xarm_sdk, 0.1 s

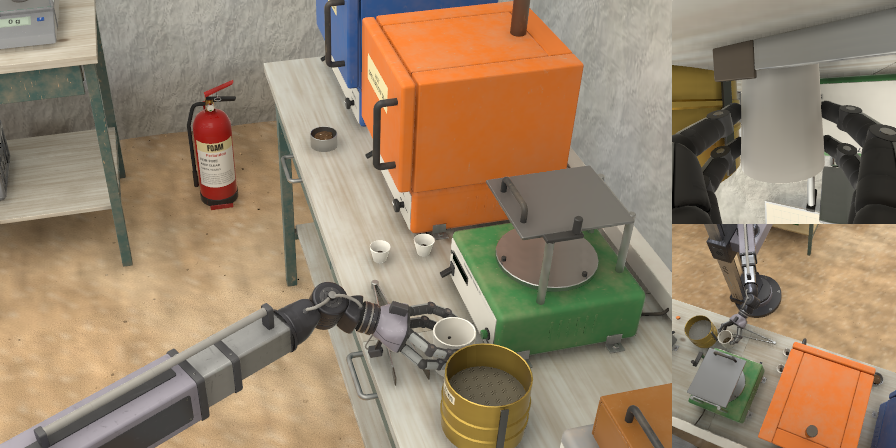R 271 -785 61, -28 -91 -32, 96 -29 0, 66, tips 18 -44 147, 18 38 146, -18 42 147, -18 -44 147. Camera -901 -314 1288, 78 -17 -60, -22 -98 -1
arm.set_servo_cartesian([270.8, -785.1, 61.3, -179.6, 71.4, 73.5])
arm.set_gripper_position(442)
arm.move_thumb(18.4, -43.6, 146.6)
arm.move_index(18.4, 38.1, 146.4)
arm.move_middle(-18.4, 42.3, 146.7)
arm.move_ring(-18.4, -44.0, 146.7)

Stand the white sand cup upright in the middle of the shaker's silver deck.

arm.set_servo_cartesian([270.8, -785.3, 76.1, -179.6, 71.4, 73.5])
arm.set_gripper_position(342)
arm.move_thumb(18.4, -35.0, 146.0)
arm.move_index(18.4, 23.4, 144.6)
arm.move_middle(-18.4, 25.3, 144.7)
arm.move_ring(-18.4, -25.3, 144.8)
